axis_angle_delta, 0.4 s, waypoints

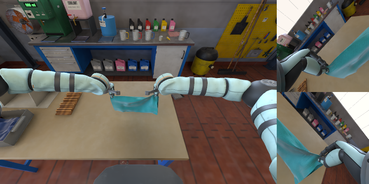R 503 -103 1037, 0 0 -100, 100 0 0, 0, tips 14 38 102, 18 47 105, 3 41 102. L 503 156 1038, 0 0 -100, -100 0 0, 0, tips 12 -31 105, 18 -43 106, 4 -41 105. Base. Head 0 45. Camera 86 0 1503, 69 0 -72, 0 -100 0

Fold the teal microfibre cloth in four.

right position: 4.9 0.0 0.0; thumb: 0.4 2.9 -1.9; index: -0.1 -2.4 -1.3; middle: 0.1 -0.6 -0.4
left position: 4.9 0.0 0.1; rotation: -0.69 0.40 -0.60 0.5; thumb: 0.6 -3.9 -2.4; index: -0.3 2.7 -1.6; middle: 0.0 1.3 -0.9
base: 0.0 0.0 0.0
